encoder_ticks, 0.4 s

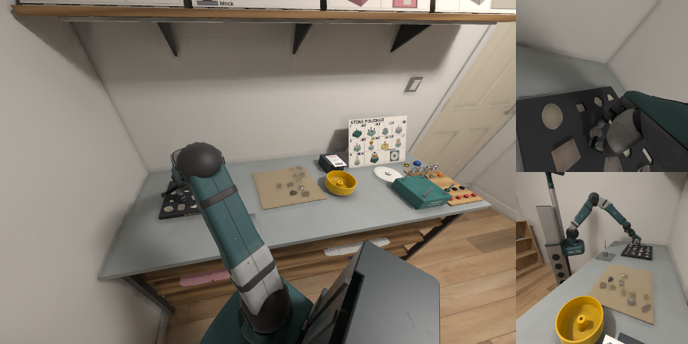R joints 13 34 99 9 2, 668 -118 796, 1 2 -100, 97 -24 0, 10, tips 14 29 124, 15 64 125, 7 45 63. Torso joints 480. Base. Head -51 39. Camera -6 106 1443, 49 -60 -63, -78 -63 0
2191,2440,3178,2153,2070,10,14,29,124,15,64,125,7,45,63,480,0,0,2048,1467,2492

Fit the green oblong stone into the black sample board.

2192,2435,3179,2156,2069,13,15,28,124,15,65,125,7,45,63,480,0,0,2048,1468,2492
